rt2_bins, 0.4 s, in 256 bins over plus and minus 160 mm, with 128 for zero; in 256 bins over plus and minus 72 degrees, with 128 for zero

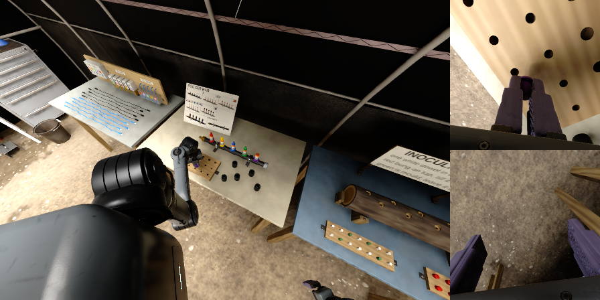R 468 -163 925, 0 0 -100, 0 100 0, 94. L 141 572 891, 0 0 -100, 100 9 0, 12. Base. Head 73 55. Camera 181 69 1720, 16 55 -82, 96 -29 0

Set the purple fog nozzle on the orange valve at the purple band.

0 128 128 128 128 128 128 0 192 118 151 128 128 128 254 128 128 128 128 128
